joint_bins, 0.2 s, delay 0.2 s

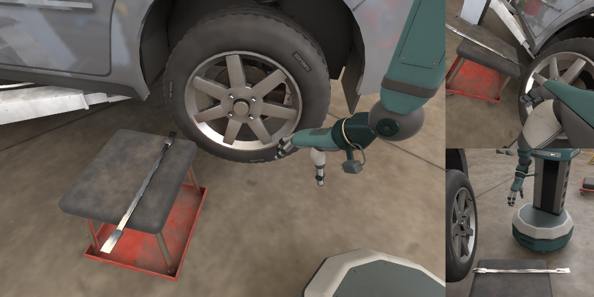R joints -1 48 139 -44 1, 445 21 595, 0 1 -100, 100 1 0, 96, tips 15 -12 123, 21 106 124, 4 106 125. Torso joints 479. Camera 304 430 1038, 50 -51 -70, -69 -72 2

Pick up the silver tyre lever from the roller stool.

128 128 128 128 128 255 128 128 128 128 128 128 128 128 128 113
